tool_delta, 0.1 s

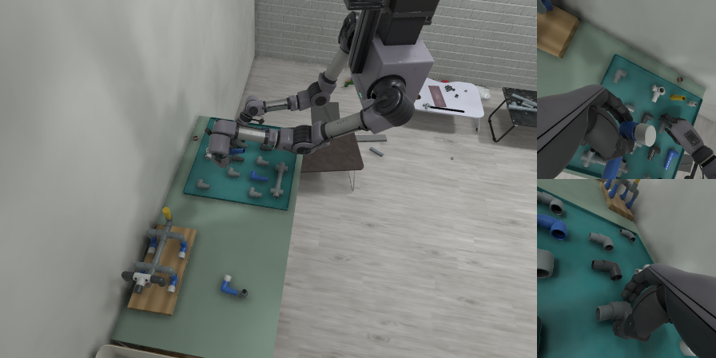R -109 1401 1203, 0 100 0, -76 0 -65, 42, tips 15 18 124, 23 74 125, 5 75 125, -11 40 66, -27 38 59. L -140 1180 972, 39 51 77, 51 -81 28, 26, tips 9 -27 123, 22 -66 126, 5 -71 127, -12 -43 55, -28 -41 51. Base. Camera 1428, 2 82 57, 100 -3 0

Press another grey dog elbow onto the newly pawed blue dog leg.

R500500503500500500493t500504500i500496500m500495500r500500500l500500500 L500500500500500500485t503482494i500508498m500512496r500500500l500500500
